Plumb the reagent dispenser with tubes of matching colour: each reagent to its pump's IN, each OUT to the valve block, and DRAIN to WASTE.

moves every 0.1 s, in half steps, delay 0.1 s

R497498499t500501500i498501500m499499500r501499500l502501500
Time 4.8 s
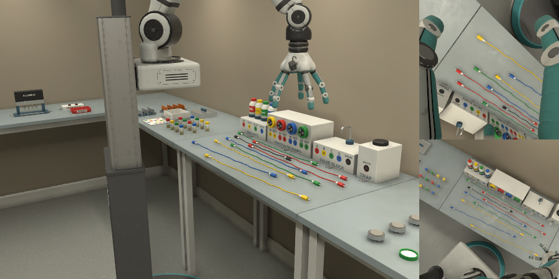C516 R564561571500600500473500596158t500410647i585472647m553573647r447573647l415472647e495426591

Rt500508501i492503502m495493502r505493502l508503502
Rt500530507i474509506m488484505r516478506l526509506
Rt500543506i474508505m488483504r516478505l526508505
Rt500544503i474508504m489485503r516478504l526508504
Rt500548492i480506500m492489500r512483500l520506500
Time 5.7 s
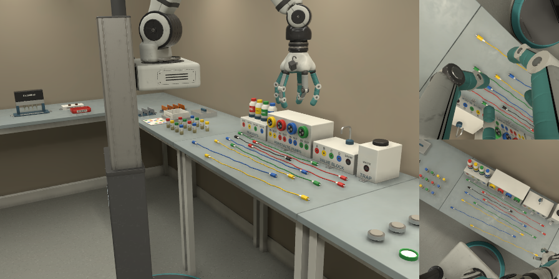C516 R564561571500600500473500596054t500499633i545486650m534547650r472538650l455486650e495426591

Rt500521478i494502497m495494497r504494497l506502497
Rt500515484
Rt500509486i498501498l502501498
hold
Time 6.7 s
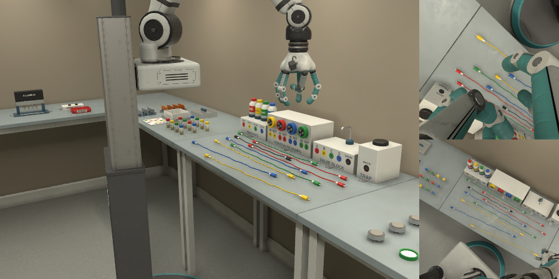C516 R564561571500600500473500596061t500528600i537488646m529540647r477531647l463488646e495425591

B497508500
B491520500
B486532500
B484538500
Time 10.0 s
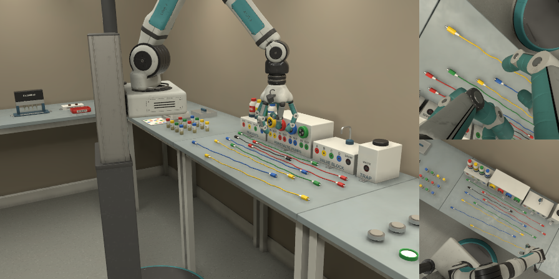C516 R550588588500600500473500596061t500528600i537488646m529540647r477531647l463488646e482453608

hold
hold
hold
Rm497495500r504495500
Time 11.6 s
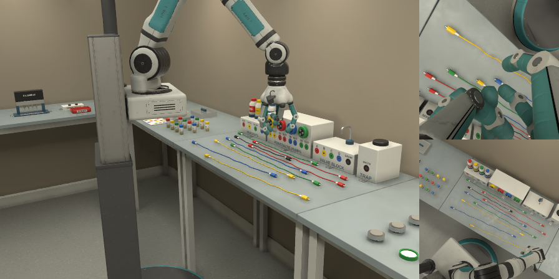C516 R550588588500600500473500596025t500528599i537488646m512516646r507490616l463488646e482453608

Rm487483488r506492482
Rm487482486
Rm488482485
Rm489485483r505492482
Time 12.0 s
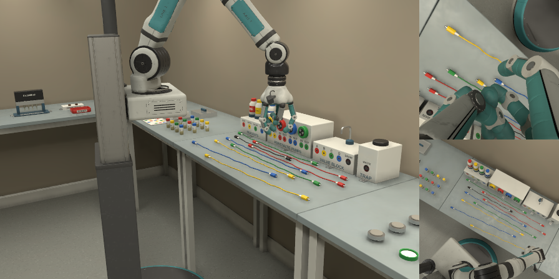C516 R550588588500600500473500596012t500529597i528491646m499499634r507490615l472491646e482453608

Rm490486482r505492482
Rm490487481r505493482
Rm490488481r505494481
hold
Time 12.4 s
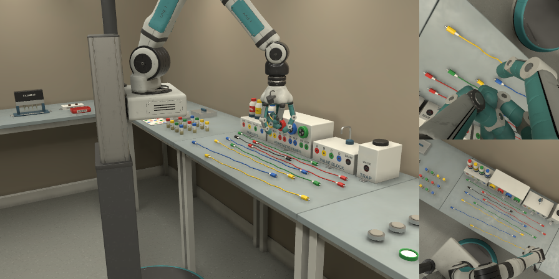C516 R550588588500600500473500596018t500529596i527491646m497492629r507489611l473491646e482453608

Rr505494482
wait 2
Ri489503501m492492486l511503501
Rm491490483
Ri489503500l511503500
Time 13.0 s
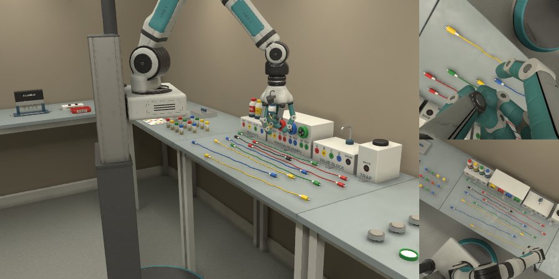C516 R550588588500600500473500596018t500530595i521493648m497492629r507489611l479493648e482453608

Ri494502499m491490483l506502499
Rm491491482
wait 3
Rt500498507
hold
hold
R511508510494496501500m490491482
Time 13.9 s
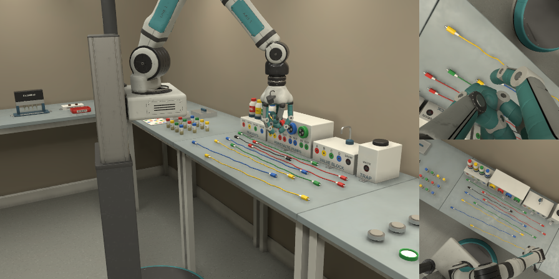C516 R550588588500600500473500596018t500530594i516495647m497492628r507489610l484495647e482453608

R526516524488492503500
R546528542478486506500
R562538556470482504500
R573546568464482498500
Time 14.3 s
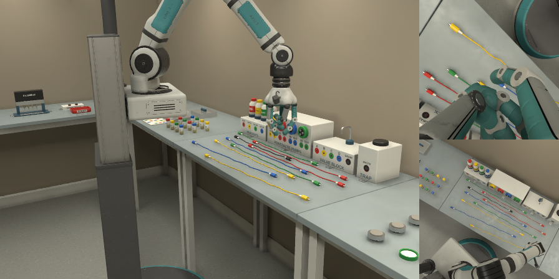C516 R560594595497599485464513592018t500530593i516495647m497492627r507489610l484495647e492458613

R579550574461482493500
R580552576462480488500
R579552574464482479500
R577550571470484473500
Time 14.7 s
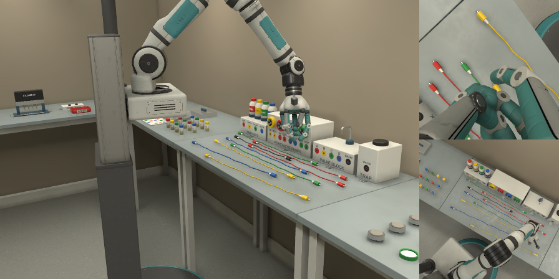C516 R575603609505592461455537581018t500530593i516495647m497492627r507489610l484495647e506470628

R572548566474484471500
R561540555482486474500
R550534545487488475500
R536524530493492481500
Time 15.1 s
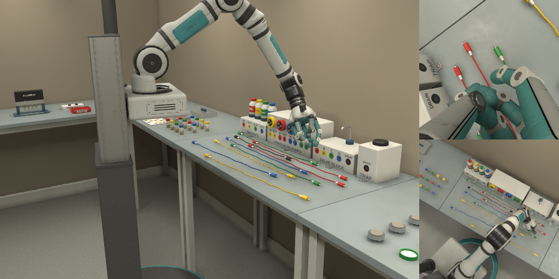C516 R591613622526581448456558568019t500530594i516495647m497491627r507489610l484495647e514483639

R524516521495494487500
R512506509498498492500
hold
hold
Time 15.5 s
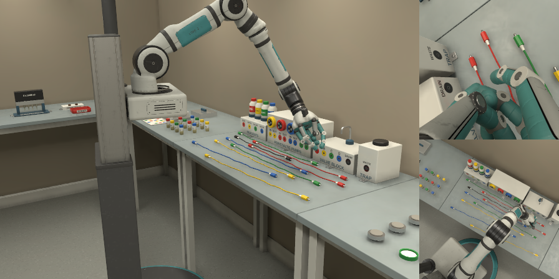C516 R596616626535576446459564564018t500530593i516495647m497491627r507489610l484495647e516486642

hold
hold
hold
R500498496
hold
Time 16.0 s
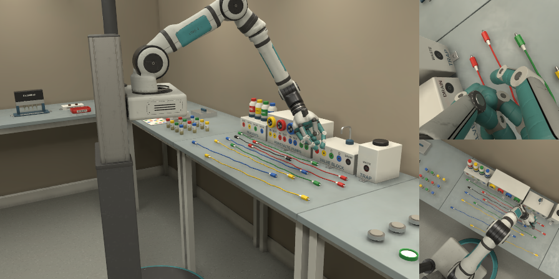C516 R596616625535577446459564565019t500530594i516495647m497491627r507489610l484495647e516486641

hold
hold
R511512498500498500500
R526526501
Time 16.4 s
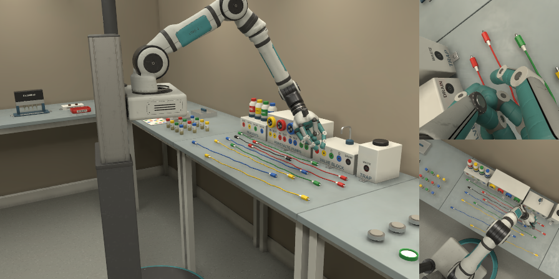C516 R597617625535577446459564564019t500530593i516495647m497491627r507489610l484495647e516487641

R546546503
R560558504501498497500
R555562495
R541558487502500499500
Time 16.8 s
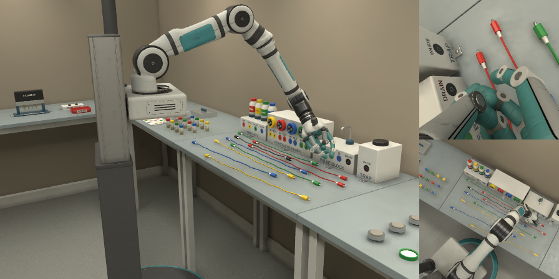C516 R608628626536576446458564564019t500530594i516495647m497491627r507489610l484495647e523501642

R526544482500502500500
R516530484
R506514490
hold
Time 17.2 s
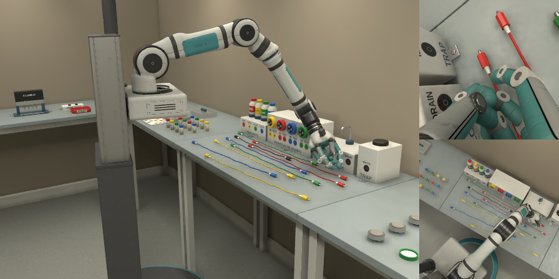C516 R612636623535576446459564564019t500530592i516495647m497491627r507489610l484495647e526510641

hold
hold
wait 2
R504506491m495497494r503498494
R510516482
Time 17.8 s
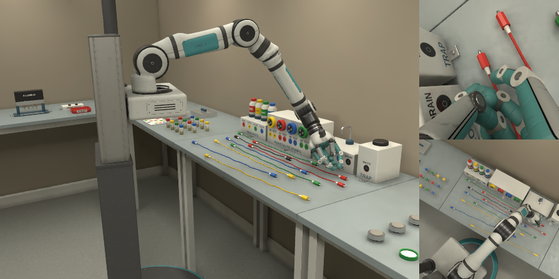C516 R612636623535576446459565564019t500530594i516495647m497491627r507489610l484495647e526510640

R513524476
R513526476t500498506m495496494
R508524482t500497505m495496494r503497493
R504518491
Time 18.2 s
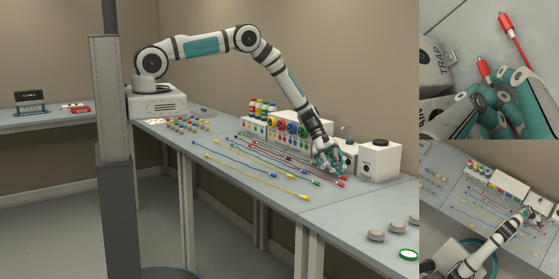C516 R615641618535576446459564564017t500530593i516495647m497493629r507490611l484495647e528516638

R501508497
R499504498t500498506
Rt500498507i501503500l498502501
Rt500499507i501504500l497503501
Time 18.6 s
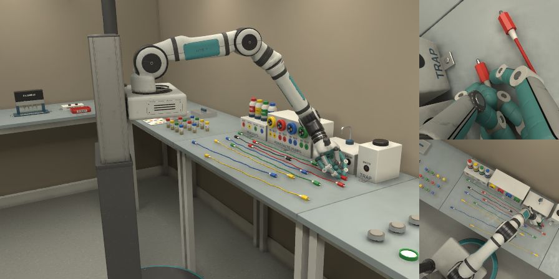C516 R616643618535576446459565564018t500530593i515494647m497492629r507489611l486494646e528517638

Rt500499508i501506500l496503502
R497500499l495504502
R497496499t500498506i501506500l494504502
R497496499
hold
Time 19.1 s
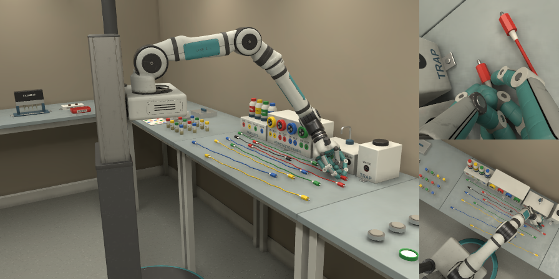C516 R616642618535576446459565564018t500530593i516497647m497493629r507490611l483497647e528517638

Rt500497505i500496500m495496494r503497493l503497499
Ri500494500l505495498
Ri495495500l505496500
Rt500498507i496500500l504500500
Ri497503500l503503500
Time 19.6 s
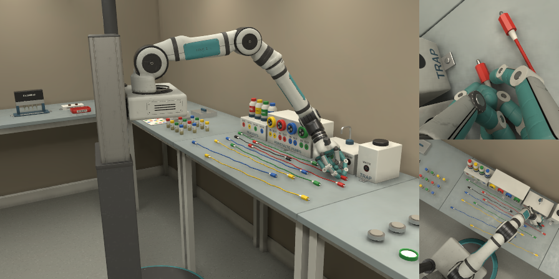C516 R615642618535576446459565564017t500529593i514493647m497493629r507489611l486493647e528517638

Ri498505500l502504500
Ri498506500l502506500
Ri498505500l502506500
Rt500498505i498505499l503503499
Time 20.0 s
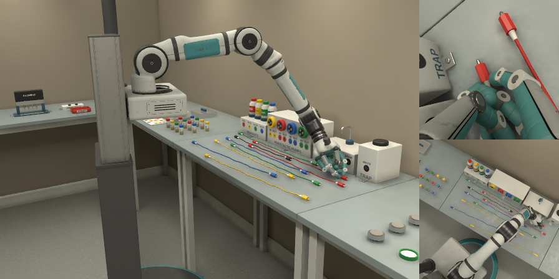C516 R615642618535576446459565564017t500530593i512497648m497493630r507489611l488497647e528517638

Ri497503500l503501500
Rl504500500
Ri496500500l504498500
Ri494500498l507498498
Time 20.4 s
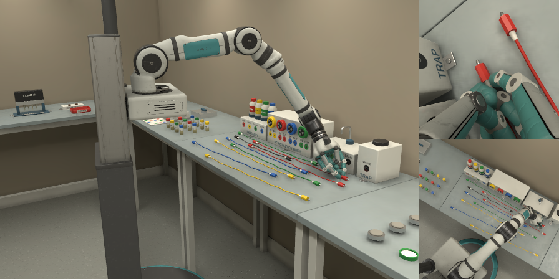C516 R615642618535576446459565564017t500530593i511498648m497493630r507489611l490498648e528517638

Rt500498506i492500496l507498497
Rt500498507i493500497l505498498
Ri494501497l502499499
Ri495502497l500499499
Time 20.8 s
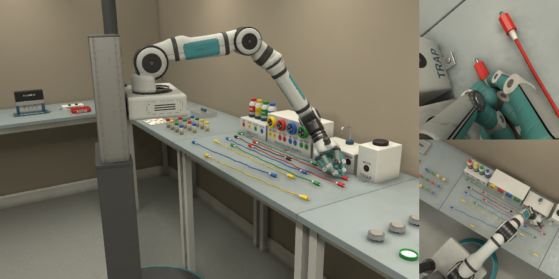C516 R615642618535576446459565564018t500530594i509496648m497492629r507489611l491496649e528517638

R499498498i497502498l499500500
R499496498t500498505i498503498l498501500
R499494498i499504499l501503499
R499492498i500503499l502504498
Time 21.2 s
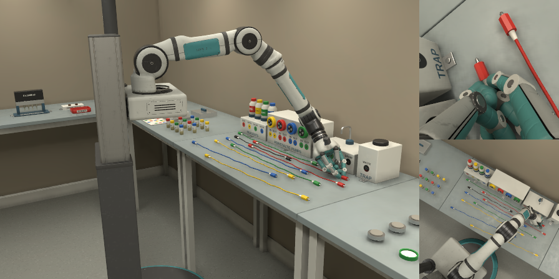C516 R615642618535576446459565564018t500530593i508498647m497493630r507489611l488496649e528516638

R499488498l505504497
R497484499i500499499l506502497
R497480499t500498507i499498500l503499499
R497476499l501498500
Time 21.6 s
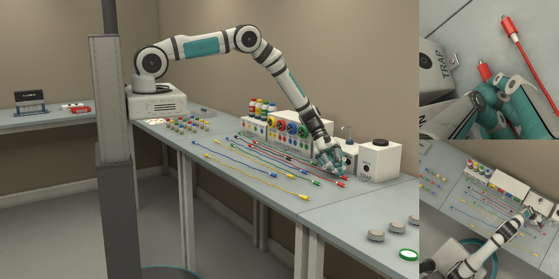C516 R615639618535576446459565564018t500530594i508499646m497492630r507489611l493500646e528514638

R499474498l500498500
R499476498
R498484497
Rt500498505
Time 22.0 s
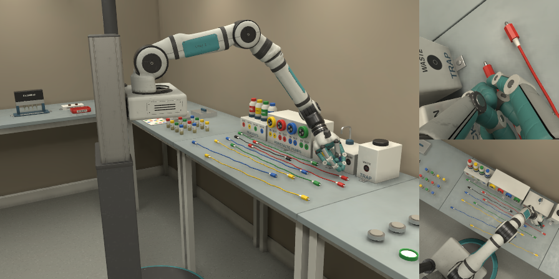C516 R615634618535576446459565564018t500530593i508498647m497492630r507489611l492498647e527510637

Rt500497505
hold
Ri503499501l497498501
Rt500498506
Rt500499507i503499501
Ri503499500l497499500
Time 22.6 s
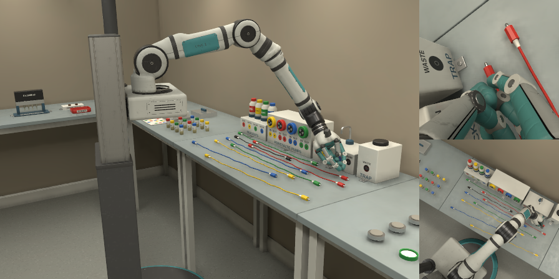C516 R615634618535576446459565564018t500530594i510497648m497492629r507489611l489496648e527510637

Rt500499507i503499500l496499500
Ri503499500
Ri503499500l496499500
Rt500497505i503499500l497499500
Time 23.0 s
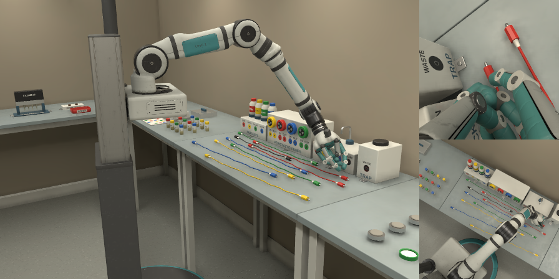C516 R615634618535576446459565564018t500530594i513496648m497493630r506489611l486496647e527510637

Rt500497504i503499500l499499499
Rt500497505
Ri501499500
Ri500500499
Rt500498506i500500499
R498498501t500499507
R492500510
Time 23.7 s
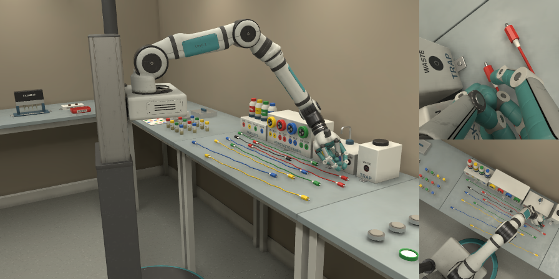C516 R615634618535576446459564564018t500529594i515495646m497492629r507489611l485495646e527510637

R484504521
R481504523
R483504519t500497505
R490502511t500497504
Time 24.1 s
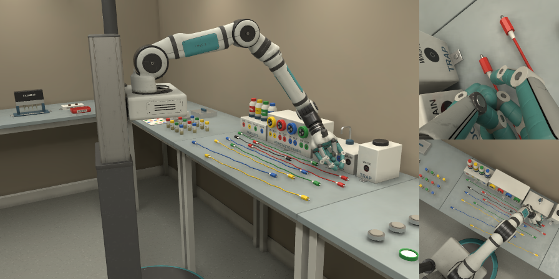C516 R613635622535576446459565564018t500530593i515495646m497493630r506489611l485495646e526510640

Rt500497505
hold
hold
R506504490501496502500t500498506
R512512481501492502500t500499507
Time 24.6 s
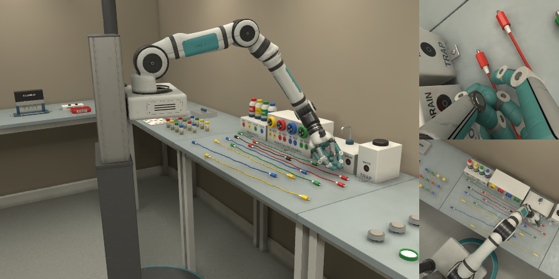C516 R613636623535577446458564564018t500529593i515495646m497492629r507489611l485495646e526510640

R514518473500490500500
R514520473499490498500
R511520479502494499500
R506518490t500497505
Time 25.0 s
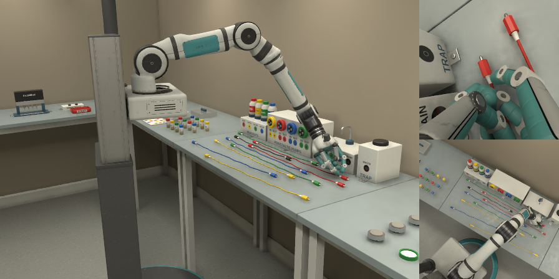C516 R615640618538577448454564561018t500530593i515495646m497493630r506489611l485495646e528514637

R501508497
Rt500497505
hold
Rt500498506
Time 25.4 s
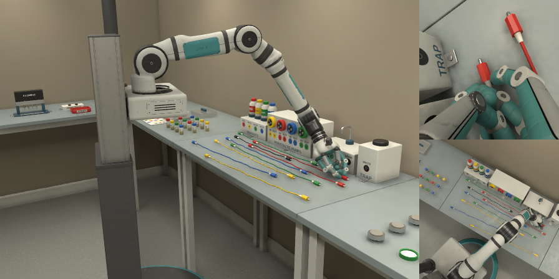C516 R616642618539577449454564562018t500529593i515495646m497492629r507489611l485495646e528515637

Ri496501500l503502500
Rt500499507
Rl503501500
Ri496501500l504501500
hold
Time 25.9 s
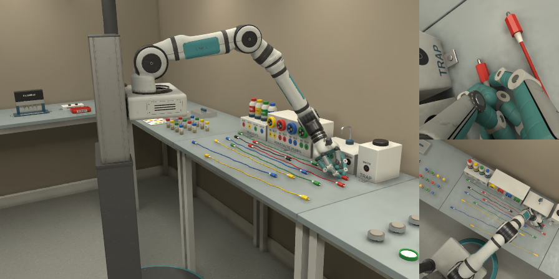C516 R616642618539577449454564562018t500530593i511496647m497493630r506489611l488496647e528515637

Rt500497505i496501500l504501500
Rt500497505
R499500498i496501500l504501500
hold
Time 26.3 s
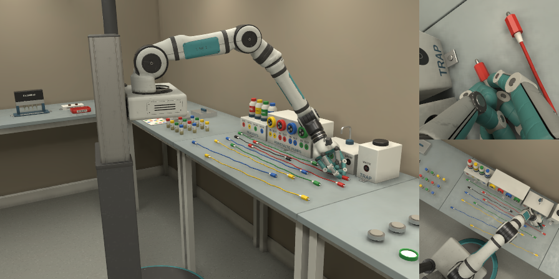C516 R616642618539577449454564562018t500530593i510497648m497492630r507489611l490497648e528515637

Rt500498506i495502498l504501499
Ri494502497l506502498
Rt500499507i495502497l507502496
Ri496502498l506502497
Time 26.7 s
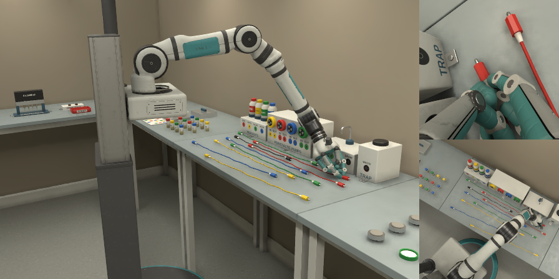C516 R616642618539577449454564562018t500530594i509497648m497492629r507489611l491497648e528515637

Ri497502498l504502498
R498500497l503501498
R498498497t500497505i498501498l502501498
R498496497t500497505l500500499
R499494498
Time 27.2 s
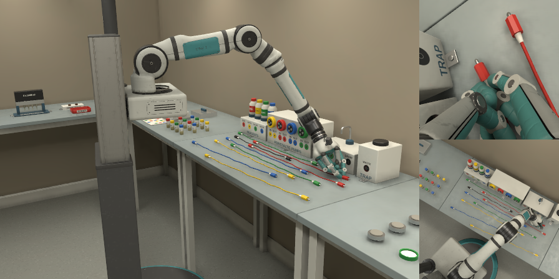C516 R616642617539577449454564562018t500530593i509498647m497492629r506489611l491498648e528514636

R499488498l503500499
R497484499l505500498
R497478499l507500497
R499474498t500498507l508499496
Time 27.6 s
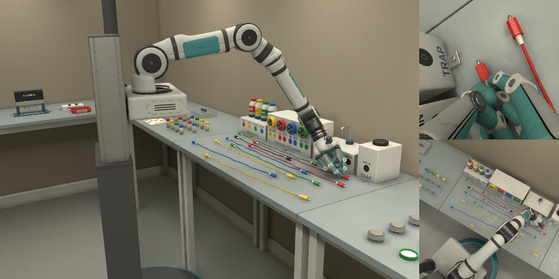C516 R616640617539577449454564562018t500529593i509498647m497492629r507489611l491498648e528512636

R499472498i497501498
R499476498i497501498
R497486499
R499494498
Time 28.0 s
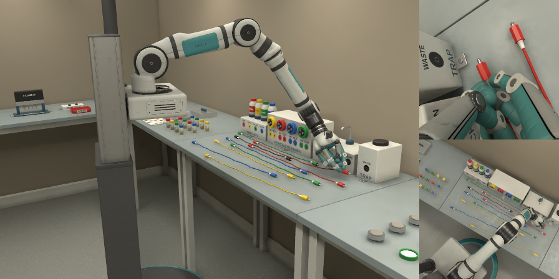C516 R616635617539577449454564562018t500530593i511499647m497492629r507489611l492497647e527508636

hold
hold
R499506498
R497516499
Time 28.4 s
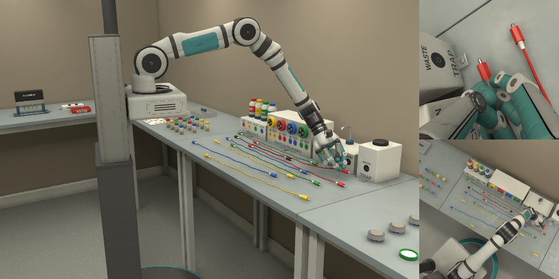C516 R616636617539577449454564562018t500530594i511499647m497492629r507489611l492497647e527509636

R497522499
R497524499
R499520498
R499516498
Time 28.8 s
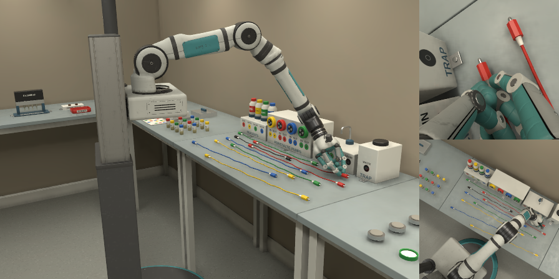C516 R616640617538577449454564562018t500530594i511499647m497492629r507489611l492497647e528513636

R499510498
hold
hold
Rt500498505i504499501l497499501
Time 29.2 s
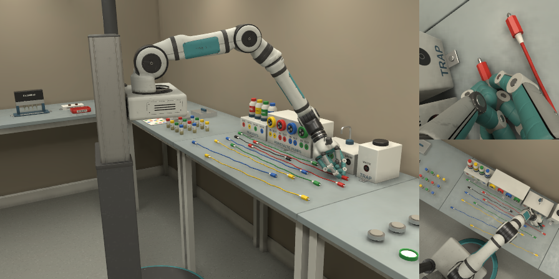C516 R616641618539577449454564562018t500530593i511499647m497492629r507489611l492496647e528514637

hold
Rt500498506
Ri503498500l496499500
Rt500498507i503497500l496499500
